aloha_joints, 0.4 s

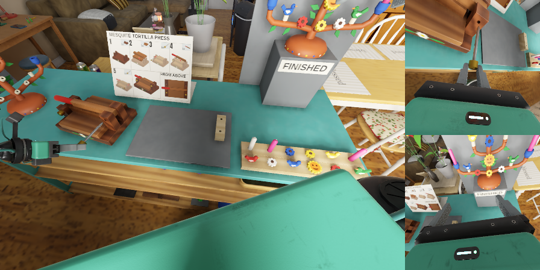R joints 63 99 -12 133 -98 87 54, 412 -463 477, 83 -21 -51, -28 -96 -5, 110. L joints 35 76 -43 117 -80 48 1, 532 297 102, 36 -63 -69, -53 -74 41, 21. Torso joints 616. Base. Camera 123 -22 559, 58 -18 -80, -29 -96 0
[0.616, 1.319, -0.747, 2.049, -1.394, 0.837, 0.018, 0.19, 1.107, 1.723, -0.210, 2.327, -1.704, 1.524, 0.941, 1.00, 0.616, 0.000, 0.000, 0.000]

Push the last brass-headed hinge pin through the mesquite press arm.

[0.663, 1.246, -0.759, 2.014, -1.446, 0.889, 0.064, 0.00, 1.107, 1.723, -0.211, 2.328, -1.703, 1.523, 0.941, 1.00, 0.616, 0.000, 0.000, 0.000]
